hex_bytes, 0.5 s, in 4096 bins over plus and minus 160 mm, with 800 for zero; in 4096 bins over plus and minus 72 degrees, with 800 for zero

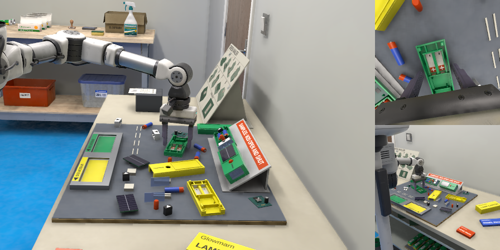R -9 492 1212, 0 100 0, -98 0 18, 69. Base. Camera 1346, 2 33 94, 100 -5 0

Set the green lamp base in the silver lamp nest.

80682F71A80180074185B800800800
